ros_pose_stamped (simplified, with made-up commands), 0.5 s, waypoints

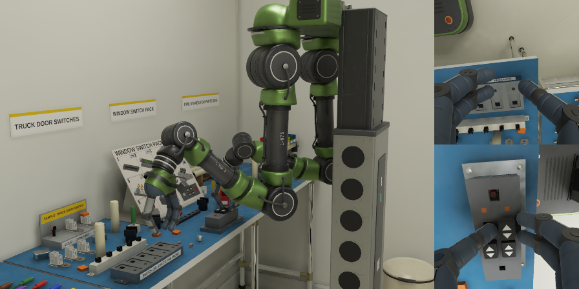R 350 -20 58, -3 0 -100, -100 -3 3, 22, tips 0 -19 145, 12 20 146, -12 19 147. L 277 495 151, 0 0 -100, 21 98 0, 26, tips 0 22 146, 12 -21 147, -12 -21 146. Base. Camera -397 1456 545, 46 -87 -16, -88 -47 -1
right_pose: {position: {x: 0.3502, y: -0.0204, z: 0.0579}, orientation: {x: 0.716, y: -0.698, z: -0.008, w: 0.010}}
right_gripper: {position: 0.0217}
right_thumb: {thumb_x: 0.0000, thumb_y: -0.0195, thumb_z: 0.1454}
right_index: {index_x: 0.0115, index_y: 0.0197, index_z: 0.1462}
right_middle: {middle_x: -0.0115, middle_y: 0.0189, middle_z: 0.1465}
left_pose: {position: {x: 0.2766, y: 0.4948, z: 0.1507}, orientation: {x: 0.104, y: 0.995, z: -0.001, w: 0.001}}
left_gripper: {position: 0.0259}
left_thumb: {thumb_x: 0.0000, thumb_y: 0.0219, thumb_z: 0.1455}
left_index: {index_x: 0.0115, index_y: -0.0212, index_z: 0.1466}
left_middle: {middle_x: -0.0115, middle_y: -0.0210, middle_z: 0.1464}
base: {forward: 0.0000, left: 0.0000, turn_left: 0.000}

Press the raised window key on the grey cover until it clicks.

right_pose: {position: {x: 0.3456, y: -0.0203, z: 0.0717}, orientation: {x: 0.716, y: -0.698, z: -0.012, w: 0.009}}
right_gripper: {position: 0.0271}
right_thumb: {thumb_x: 0.0000, thumb_y: -0.0230, thumb_z: 0.1453}
right_index: {index_x: 0.0115, index_y: 0.0204, index_z: 0.1462}
right_middle: {middle_x: -0.0115, middle_y: 0.0207, middle_z: 0.1465}
left_pose: {position: {x: 0.2766, y: 0.4955, z: 0.1504}, orientation: {x: 0.104, y: 0.995, z: -0.001, w: 0.001}}
left_gripper: {position: 0.0264}
left_thumb: {thumb_x: 0.0000, thumb_y: 0.0221, thumb_z: 0.1456}
left_index: {index_x: 0.0115, index_y: -0.0215, index_z: 0.1467}
left_middle: {middle_x: -0.0115, middle_y: -0.0213, middle_z: 0.1465}
base: {forward: 0.0000, left: 0.0008, turn_left: 0.000}
